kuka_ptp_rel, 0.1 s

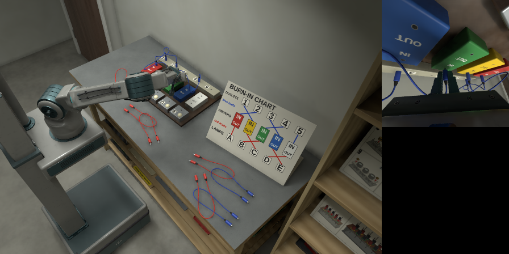R joints 54 69 58 101 -48 11 -29, 686 -17 71, 55 49 -68, -67 74 -1, 11. Torso joints 539. Base. Camera -138 -1042 1164, 44 49 -75, 74 -67 -1

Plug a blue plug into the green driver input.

PTP_REL {A1 -0.05, A2 0.12, A3 -0.13, A4 -0.03, A5 -0.05, A6 -0.12, A7 -0.04}
GRIP(0.0)
